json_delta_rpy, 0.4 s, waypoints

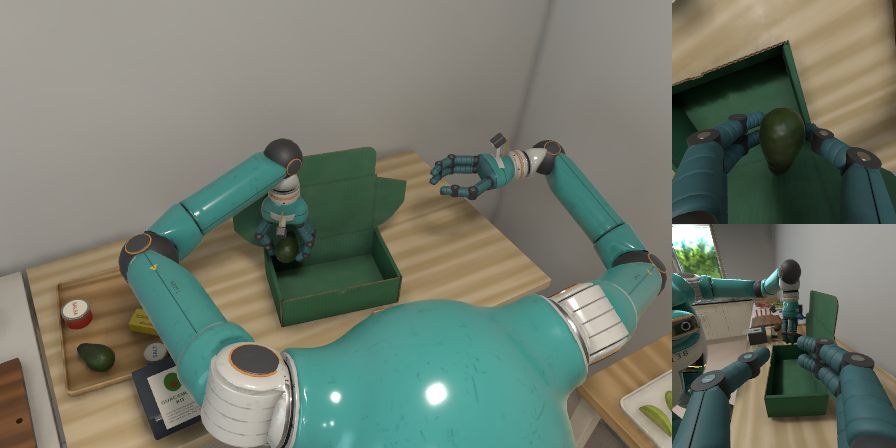R 471 -229 272, 0 100 -8, 100 0 -1, 30, tips 0 -24 145, 12 22 146, -12 23 147. L 498 90 136, 0 0 -100, 36 93 0, 40, tips 0 28 145, 12 -28 147, -12 -29 146. Base. Camera -389 269 1028, 71 -23 -67, -28 -96 3

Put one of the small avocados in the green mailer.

{"right": {"position": {"x": -0.2, "y": -0.1, "z": 0.2}, "grip": 0.24, "thumb": {"thumb_x": 0.0, "thumb_y": 0.1, "thumb_z": 0.1}, "index": {"index_x": 0.0, "index_y": 0.4, "index_z": 0.1}, "middle": {"middle_x": 0.0, "middle_y": -0.1, "middle_z": -0.5}}, "left": {"position": {"x": 8.2, "y": -89.1, "z": -20.1}, "rotation": {"roll": -0.4, "pitch": 0.4, "yaw": 2.0}, "grip": 0.20, "thumb": {"thumb_x": 0.0, "thumb_y": -8.4, "thumb_z": -1.8}, "index": {"index_x": 0.0, "index_y": 6.4, "index_z": -1.0}, "middle": {"middle_x": 0.0, "middle_y": 6.0, "middle_z": -1.7}}, "base": {"forward": 0.0, "left": -0.1, "turn_left": 0.0}}
